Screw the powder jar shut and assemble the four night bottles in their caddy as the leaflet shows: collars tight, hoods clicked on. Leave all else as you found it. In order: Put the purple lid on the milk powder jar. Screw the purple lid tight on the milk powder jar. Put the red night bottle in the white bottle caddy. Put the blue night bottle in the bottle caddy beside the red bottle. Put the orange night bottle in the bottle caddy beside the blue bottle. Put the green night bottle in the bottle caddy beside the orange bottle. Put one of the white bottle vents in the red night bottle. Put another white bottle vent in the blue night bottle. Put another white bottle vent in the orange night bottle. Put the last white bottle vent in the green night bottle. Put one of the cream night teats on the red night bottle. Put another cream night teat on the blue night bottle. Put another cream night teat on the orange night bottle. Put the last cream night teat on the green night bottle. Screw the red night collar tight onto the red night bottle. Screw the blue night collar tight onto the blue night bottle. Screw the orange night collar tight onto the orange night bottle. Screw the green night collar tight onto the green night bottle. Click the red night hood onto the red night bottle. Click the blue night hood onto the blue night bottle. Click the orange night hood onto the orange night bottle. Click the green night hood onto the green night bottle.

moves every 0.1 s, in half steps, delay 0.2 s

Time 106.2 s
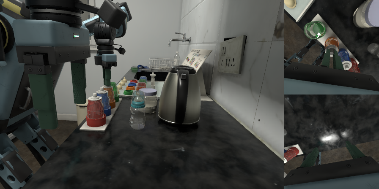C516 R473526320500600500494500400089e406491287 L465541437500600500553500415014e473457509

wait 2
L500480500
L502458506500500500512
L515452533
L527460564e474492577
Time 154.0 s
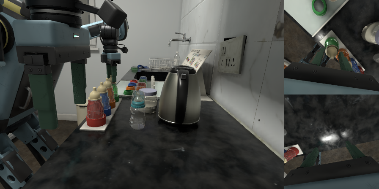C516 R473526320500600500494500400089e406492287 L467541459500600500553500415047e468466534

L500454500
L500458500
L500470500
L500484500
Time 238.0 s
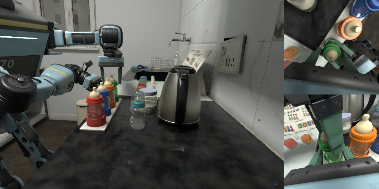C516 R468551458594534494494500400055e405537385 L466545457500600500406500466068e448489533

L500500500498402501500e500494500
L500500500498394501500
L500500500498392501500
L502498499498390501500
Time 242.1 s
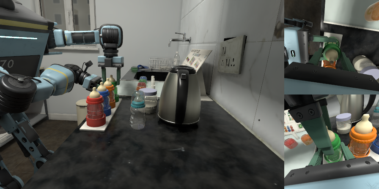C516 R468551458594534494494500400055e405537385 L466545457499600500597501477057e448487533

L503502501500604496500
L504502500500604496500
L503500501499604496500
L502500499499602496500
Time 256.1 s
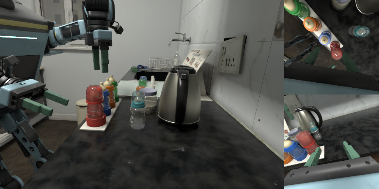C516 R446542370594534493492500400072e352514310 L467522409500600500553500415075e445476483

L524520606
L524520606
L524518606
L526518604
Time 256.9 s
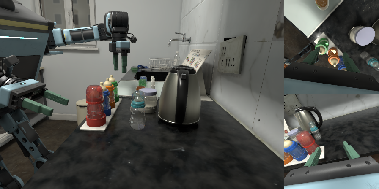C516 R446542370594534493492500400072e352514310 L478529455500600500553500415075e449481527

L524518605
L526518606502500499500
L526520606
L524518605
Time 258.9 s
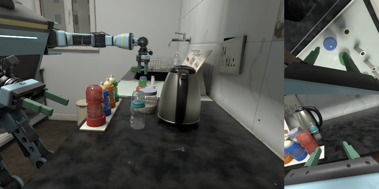C516 R446542370594534493492500400072e352514310 L504548567500600499553500415075e427492569

hold
hold
hold
L502520499
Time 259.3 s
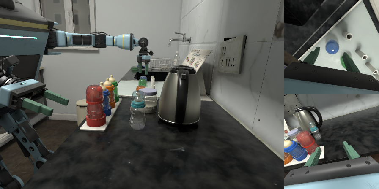C516 R446542370594534493492500400072e352514310 L505549570500600500553500415075e428492568

L503540497
L503554497
L502556499
L500548500
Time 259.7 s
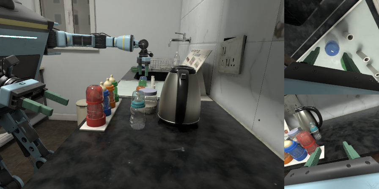C516 R446542370594534493492500400072e352514310 L505553569500600500553500415075e428494568

L500534500
L500516500
L500504500
hold
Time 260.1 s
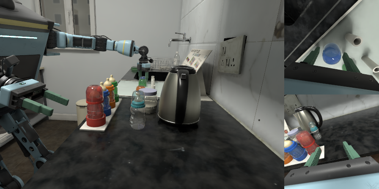C516 R446542370594534493492500400072e352514310 L506564569500600500553500415075e429498567

L500500500500500500470
hold
hold
hold
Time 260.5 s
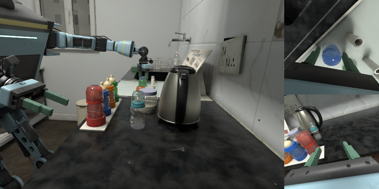C516 R446542370594534493492500400072e352514310 L506564569500600500553500415064e429498567

hold
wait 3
L500478500
L498454494
L493434477
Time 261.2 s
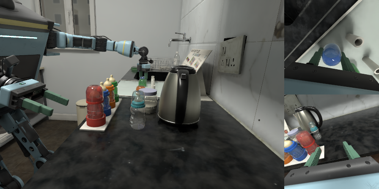C516 R446542370594534493492500400072e352514310 L506564569500600500553500415056e429498567

L487426456e486466514
L481434430
L476450411
L473466399
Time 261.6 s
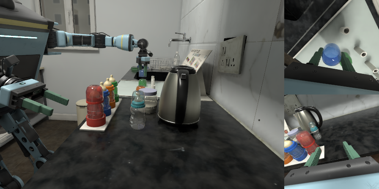C516 R446542370594534493492500400072e352514310 L504549562501600500553500415056e427493569

L474472394
L473478392
L473480392
L473480392e520486479
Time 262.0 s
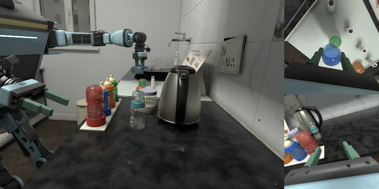C516 R446542370594534493492500400072e352514310 L498542540500600501553500415056e426490570

L472480395
L472480395
L474478394
L474480394498500501500
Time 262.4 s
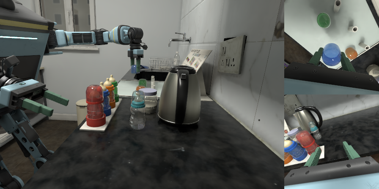C516 R446542370594534493492500400072e352515310 L492537517500600501553501415056e430488566

L472480395e533486453
L472480395e532480449
L472480395
L474480394
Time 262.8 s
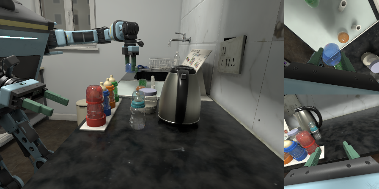C516 R446542370594534493492500400072e352514310 L485533494500600500553500415056e437485557

L474480394
L472478395
L472478395
L472480395e520476415
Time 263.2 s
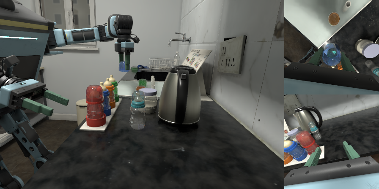C516 R446542370594534493492500400072e352514310 L479528471500600501553500415056e444482542

L474480394
L474480394498500501500
L472482395
L472482395
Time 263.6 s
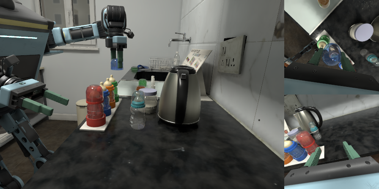C516 R446542370594534493492500400072e352514310 L473524448500600501553501415056e449477523

L473490397
L476508404
L479526418
L487538449
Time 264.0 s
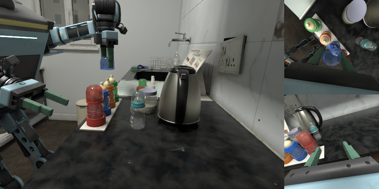C516 R446542370594534493492500400072e352514310 L467521425500600500553501415056e449475502

L496538478
L500524494
hold
hold
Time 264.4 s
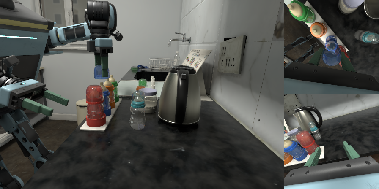C516 R446542370594534493492500400072e352514310 L464528415500600500554500416056e448479491

L496516500
L496536500
L498546501
L500544500
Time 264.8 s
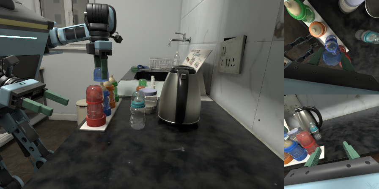C516 R446542370594534493492500400072e352514310 L464531415500600500553500415056e448480491

L500536500
L500526500
L500522500e501504502
L500522500
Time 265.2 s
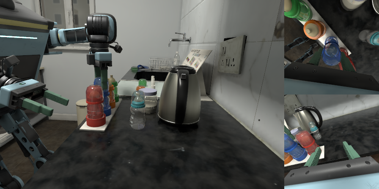C516 R446542370594534493492500400072e352514310 L464540415500600500553500415056e449485491

L500520500
L500524500
L500526500
hold
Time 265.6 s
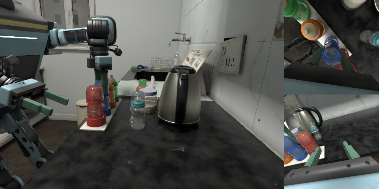C516 R446541370594534493492500400072e352514310 L464542415501600500553499415056e449485491

hold
L498512501
L498504501501500502510
L498502501
hold
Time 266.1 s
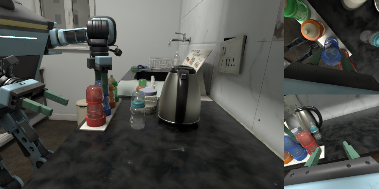C516 R446542370594534493492500400072e352514310 L464542415501600500553500416056e449485491

L500498500
hold
hold
L500480500
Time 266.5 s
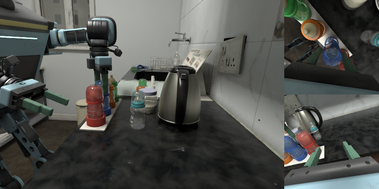C516 R446542370594534493492500400072e352514310 L464543415500600500554500416066e449486491

L500458500
L501434504
L506426515500500500509
L522444545
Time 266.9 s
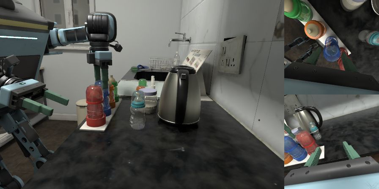C516 R446542370594534493492500400072e352514310 L464536415500600500553500416066e449483491

L538472575
L544494590
L545506592
L545512592
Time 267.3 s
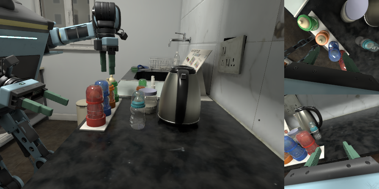C516 R446542370594534493492500400072e352514310 L470526427500600500554500416075e450478499

L546514591e499508574
L546514591e495502569
L545514592
L544512590
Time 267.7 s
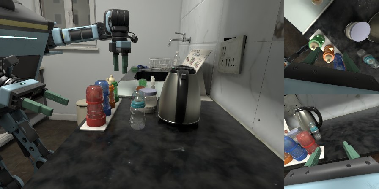C516 R446542370594534493492500400072e352514310 L480529447500600500553500416075e450480517

L544514590
L545516592
L545518592
L545526588
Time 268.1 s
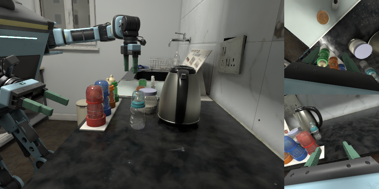C516 R446542370594534493492500400072e352514310 L490532467499600500553500415075e448482531

L541536583
L533550567
L525560548501500497500
L515554526
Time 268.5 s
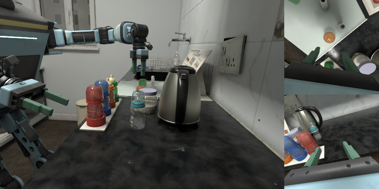C516 R446542370594534493492500400072e352514310 L499538486499600500553500416075e445486541

L507540512
L501520504
L500506500
hold
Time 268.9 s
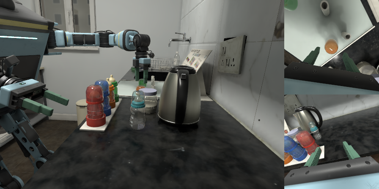C516 R446542370594534493492500400072e352514310 L502549491500600500553500415075e445491544

hold
L500520500
L498542501
L498556501e503516497
L500556500
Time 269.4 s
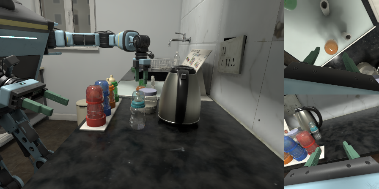C516 R446542370594534493492500400072e352514310 L502551491500600500553500415075e445492544

L500548500
L500534500
L500518500
hold
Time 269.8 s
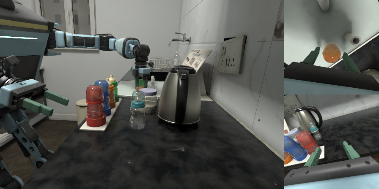C516 R446542370594534493492500400072e352514310 L501562491500600500554500416075e445496543

hold
L500498500500500500470
hold
hold
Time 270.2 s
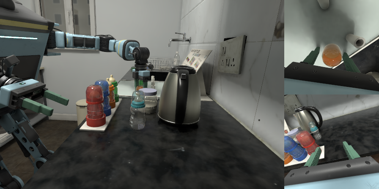C516 R446542370594534493492500400072e352514310 L501565491500600500553500416075e445497543

hold
hold
hold
L499480498
L499456498
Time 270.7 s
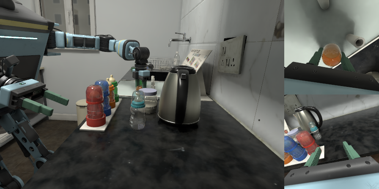C516 R446542370594534493492500400072e352514310 L501565491500600500554500416056e445497543

L496428495
L491414488
L483406472
L473410459
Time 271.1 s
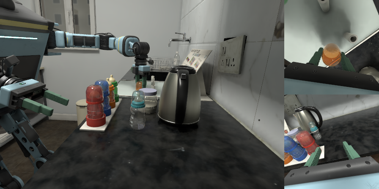C516 R446542370594534493492500400072e352514310 L501556490500600500553500416056e445494544

L461424444
L453440430e508464471
L446456418
L444470412
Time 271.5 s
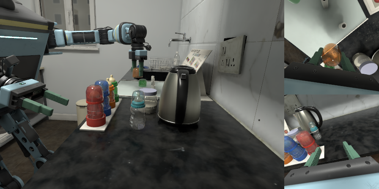C516 R446542370594534493492500400072e352514310 L495536482501600500554500416056e445486541

L442478413499500503500
L442478413
L442480411
L442484411
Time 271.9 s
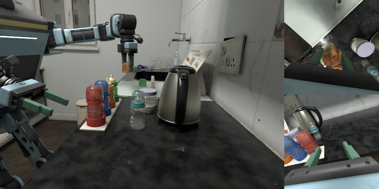C516 R446542370594534493492500400072e352514310 L483529464500600501554500416056e448481532

L446490418e506484440
L452500426
L466512447
L481522469
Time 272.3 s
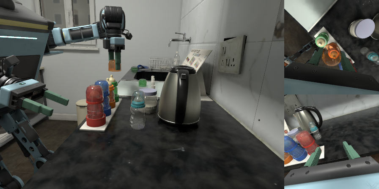C516 R446542370594534493492500400072e352514310 L471525445500600501554501416056e450478519

L493516488
hold
L498500501
hold
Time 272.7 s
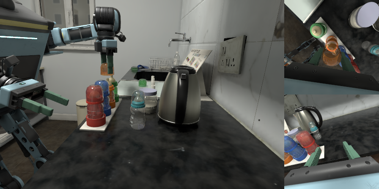C516 R446542370594534493492500400072e352514310 L465528437500600500554500416056e450478513

L500504500
L501518497
L501534497
L501544497
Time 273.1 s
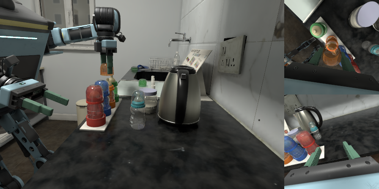C516 R446542370594534493492500400072e352514310 L465529437500600500554500416056e450479513

L500544500
L500536500
L500528500
L500524500
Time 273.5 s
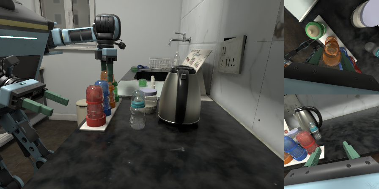C516 R446542370594534493492500400072e352514310 L465537436500600500553500416056e451483513

L500522500
L500520500
L498522501
hold
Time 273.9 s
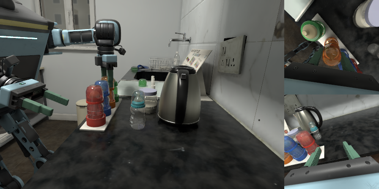C516 R446542370594534493492500400072e352514310 L465542436500600500554500416056e451486513

L500522500
hold
hold
L498512501
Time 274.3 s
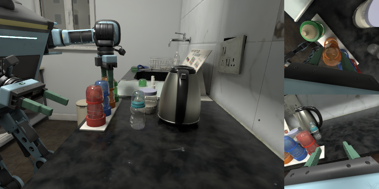C516 R446542370594534493492500400072e352514310 L465543436501600500554500416056e451486513

L498504501499500503510
hold
L500500500500500500500
hold
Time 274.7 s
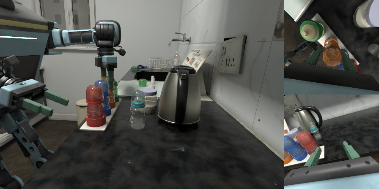C516 R446542370594534493492500400072e352514310 L465543436500600500554500416066e451486513

hold
hold
L500480500
L500456500
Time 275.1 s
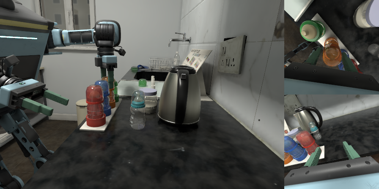C516 R446542370594534493492500400072e352514310 L465543436500600500554500416066e451486513

L501434502e494458502
L503426514500500500509e494456507
L516446545
L529478579
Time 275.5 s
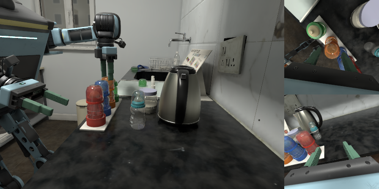C516 R446542370594534493492500400072e352514310 L466532437500600500554500416066e451481513

L535502596
L534516598
L533522595
L535522594
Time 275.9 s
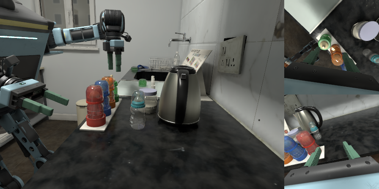C516 R446542370594534493492500400072e352514310 L472528454500600500554500416075e449479526

L533522596e476510570
L533522596
L535522594
L535524594
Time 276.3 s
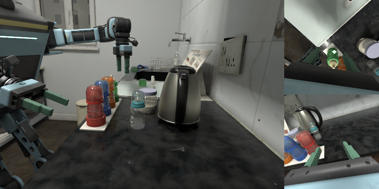C516 R446542370594534493492500400072e352514310 L479533475500600500554500416075e445483542

L535522594
L535522594
L533524595502500499500
L533522595e473504536
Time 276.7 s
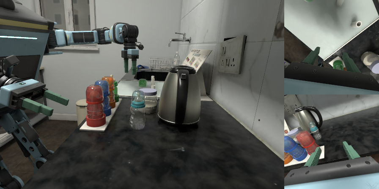C516 R446542370594534493492500400072e352514310 L487538495500600499554500416075e439486555

L535522596
L535522594
L533524595
L533522595
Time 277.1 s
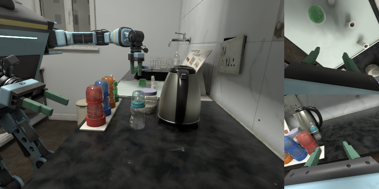C516 R446542370594534493492500400072e352514310 L494543516500600500554500416075e433488562

L532520586
L528518577
L521512558
L515508539
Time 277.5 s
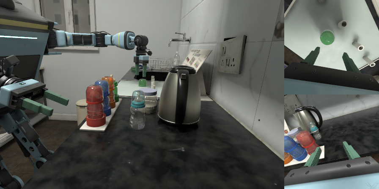C516 R446542370594534493492500400072e352514310 L501548536499600499553500416075e430491566

L507504519
L502502506
hold
hold
